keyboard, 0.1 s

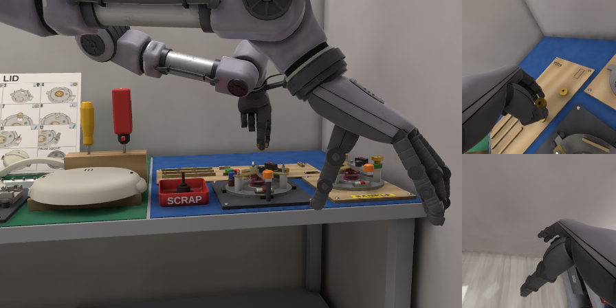R 151 140 493, 0 100 0, 95 0 -30, 96, tips 15 -12 123, 26 105 124, 5 106 125, -16 106 122, -40 102 103. L 75 170 1138, 1 100 0, -16 0 -99, 19, tips 15 -28 124, 22 -63 125, 5 -62 126, -12 -41 58, -27 -38 54. Base. Camera 253, 0 17 99, 100 1 0

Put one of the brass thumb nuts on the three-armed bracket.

L> a5 s13 q10 x15 ring 0 -1 -2 little 0 0 -1
